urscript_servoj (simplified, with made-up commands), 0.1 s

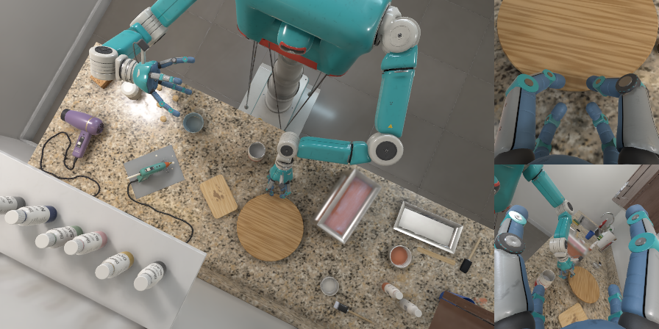R joints 46 40 1 93 128 -87 55, 438 -190 399, -17 98 -7, 97 16 -16, 126, tips 0 -73 123, 73 0 123, 0 72 123, -73 0 123. L joints 63 38 -79 99 -156 82 53, 558 178 40, 68 20 -71, 67 -55 50, 37, tips 0 24 121, 26 0 121, 0 -26 122, -26 0 122. Torso joints 548. Camera 624 88 1173, -10 -5 -99, -44 90 0
right: servoj([0.7987, 0.6912, 0.0179, 1.6153, 2.2420, -1.5165, 0.9627])
right: rq_move(0)
right: set_thumb([0.000, -0.073, 0.123])
right: set_index([0.073, 0.000, 0.123])
right: set_middle([0.000, 0.072, 0.123])
right: set_ring([-0.073, 0.000, 0.123])
left: servoj([1.0938, 0.6570, -1.3728, 1.7200, -2.7289, 1.4285, 0.9316])
left: rq_move(180)
left: set_thumb([0.000, 0.024, 0.121])
left: set_index([0.026, 0.000, 0.121])
left: set_middle([0.000, -0.026, 0.122])
left: set_ring([-0.026, 0.000, 0.122])
set_torso([0.548])

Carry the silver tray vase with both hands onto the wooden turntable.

left: servoj([1.1489, 0.6939, -1.3390, 1.8394, -2.6526, 1.5735, 0.9783])
left: rq_move(168)
left: set_thumb([0.000, 0.028, 0.123])
left: set_index([0.028, 0.000, 0.122])
left: set_middle([0.000, -0.029, 0.123])
left: set_ring([-0.029, 0.000, 0.123])
